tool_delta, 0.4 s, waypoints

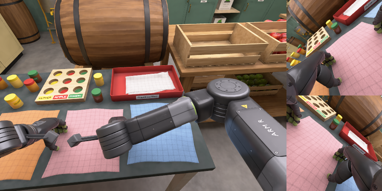R -96 503 252, -2 100 -1, -12 1 99, 55, tips 15 11 124, 20 82 125, 4 80 125, -13 83 122, -28 85 109. L -310 500 246, 2 100 -2, 3 -2 -100, 55, tips 15 -12 124, 21 -82 125, 4 -82 125, -13 -83 122, -28 -85 109. Base. Head -3 42. Camera 518, 0 73 69, 100 -1 0

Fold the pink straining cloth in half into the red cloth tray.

R500499501501500500501t500500500i500501500m499500501r500500500l500500500 L500499505500500500501t500500500i500500500m500499500l500500500 B500500500
